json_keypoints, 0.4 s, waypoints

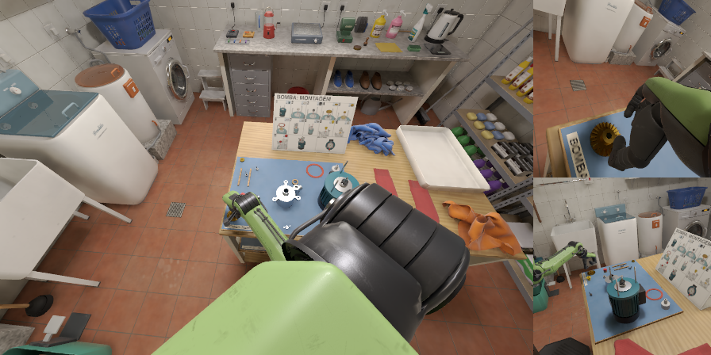R 449 -127 66, 0 6 -100, 100 -2 0, 20, tips 17 23 107, 17 71 108, 6 43 74, -10 40 66. Base. Head -38 56. Camera 106 -44 799, 44 -35 -83, -62 -78 0
{"arm": {"points": [448.8, -134.7, 185.4, 429.3, -126.9, 65.6, 468.8, -127.6, 65.7], "thumb": [16.5, 22.6, 106.7], "index": [16.7, 71.0, 108.0], "middle": [6.1, 43.3, 74.0], "ring": [-10.3, 40.4, 66.1]}, "base": [0.0, 0.0, 0.000], "head": [-0.670, 0.981]}

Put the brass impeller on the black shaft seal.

{"arm": {"points": [444.6, -144.2, 134.4, 428.9, -120.1, 16.2, 468.1, -126.9, 16.3], "index": [16.6, 71.0, 107.9], "middle": [6.1, 43.3, 74.1], "ring": [-10.3, 40.3, 65.3]}}
